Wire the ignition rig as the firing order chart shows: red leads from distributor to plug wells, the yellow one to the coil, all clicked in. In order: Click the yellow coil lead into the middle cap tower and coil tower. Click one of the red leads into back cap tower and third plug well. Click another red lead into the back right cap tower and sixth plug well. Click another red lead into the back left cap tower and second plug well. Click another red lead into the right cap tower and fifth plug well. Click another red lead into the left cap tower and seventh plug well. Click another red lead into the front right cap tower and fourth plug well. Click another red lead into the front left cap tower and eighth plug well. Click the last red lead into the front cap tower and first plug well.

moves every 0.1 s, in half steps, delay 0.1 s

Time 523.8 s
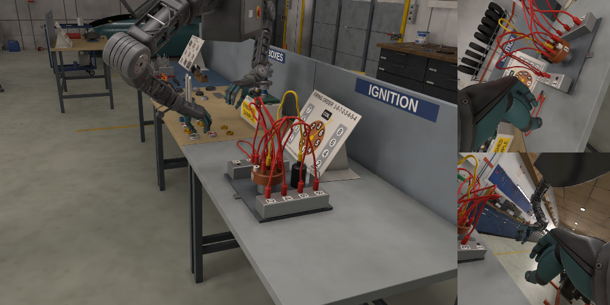C523 R514620668467584457442446438029t515525625i521568626m504568625r488569622e549528766 L480631613518591537402516509025t515473624i521433626m504433625r487433621e433549526

R559556502509522470500 L602546547475490506500
R557556500511522469500 L600548547475488506500
R556558498512524471500 L600548547475486506500
R553564493512526471500 L599552545473484507500
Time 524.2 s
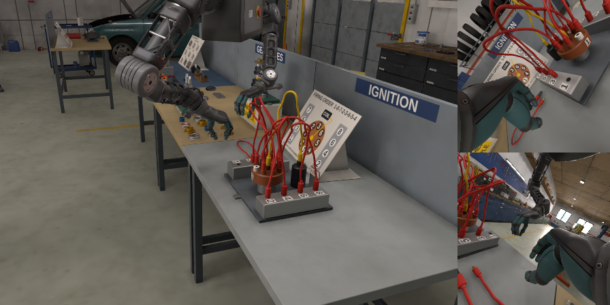C523 R526632669480592467423464447029t515525625i521568626m504568625r488569622e555532761 L501641622513597522401513499025t515473624i521433626m504433625r487433621e439566540

R549568490514526472500 L599554545471484507500e563570584
R544572486517526474500e540538447 L595556547468482506500
R536574482519526475500 L589556547468480506500
R523576474518526477500 L574554541470480506500
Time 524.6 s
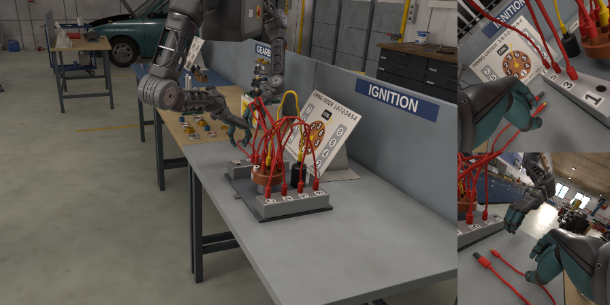C523 R537648667494598481408487462029t515525625i521568626m504568625r488569622e564540750 L522654632506600499402506483025t515473624i521433626m504433625r487433621e453580557

R513570468517524480500 L557548534473480507500
R498560469513516487500 L533540525480486504500
R489548474508508493500 L518530515490492503500
R489528485 L504516507
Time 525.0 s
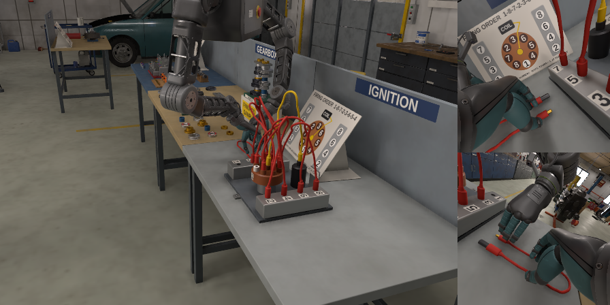C523 R538660662502599489404499472029t515525625i521568626m504568625r488569622e569548737 L531661636504599485404500474025t515473624i521433626m504433625r487433621e464584567

hold
L500500500
hold
hold
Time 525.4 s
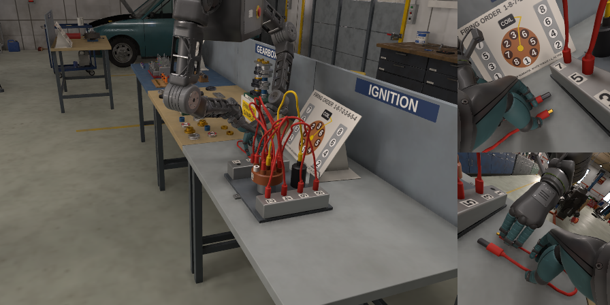C523 R537662661503599490404500473029t515525625i521568626m504568625r488569622e569549735 L531663637504599485404500473025t515473624i521433626m504433625r487433621e464584568

L504510494
L508520491
L507528489
L502530493
